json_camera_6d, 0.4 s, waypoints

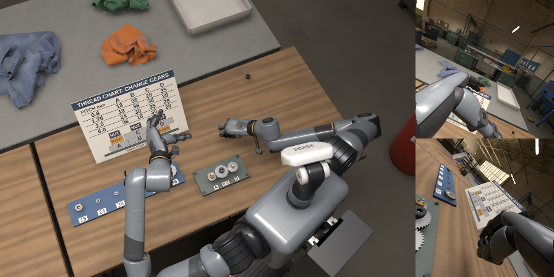R 80 -16 1823, -28 21 93, -92 -33 -20, 16, tips 17 30 123, 25 62 125, 6 61 124, -14 43 56. L -109 -41 1385, 53 -43 73, 79 57 -24, 96, tips 17 13 122, 29 -106 123, 6 -107 125, -18 -107 121. Base. Camera 2581, 0 -45 -89
{"right": {"position": [0.080, -0.016, 1.823], "rotation": [-0.267, 0.918, -0.292, -0.921, -0.333, -0.204], "gripper": 0.016, "thumb": [0.017, 0.030, 0.123], "index": [0.025, 0.062, 0.125], "middle": [0.006, 0.061, 0.124], "ring": [-0.014, 0.043, 0.056]}, "left": {"position": [-0.109, -0.041, 1.385], "rotation": [0.315, -0.700, -0.641, 0.787, 0.570, -0.236], "gripper": 0.096, "thumb": [0.017, 0.013, 0.122], "index": [0.029, -0.106, 0.123], "middle": [0.006, -0.107, 0.125], "ring": [-0.018, -0.107, 0.121]}, "base": [0.000, 0.000, 0.000]}

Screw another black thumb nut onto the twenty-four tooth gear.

{"right": {"position": [0.039, 0.070, 1.772], "rotation": [0.152, 0.921, -0.359, -0.975, 0.080, -0.208], "gripper": 0.001, "thumb": [0.018, 0.043, 0.119], "index": [0.024, 0.055, 0.122], "middle": [0.006, 0.054, 0.122], "ring": [-0.013, 0.042, 0.056]}, "left": {"position": [-0.109, -0.041, 1.385], "rotation": [0.315, -0.700, -0.641, 0.787, 0.570, -0.235], "gripper": 0.096, "thumb": [0.017, 0.013, 0.122], "index": [0.029, -0.106, 0.124], "middle": [0.006, -0.107, 0.125], "ring": [-0.018, -0.107, 0.121]}, "base": [0.000, 0.000, 0.000]}
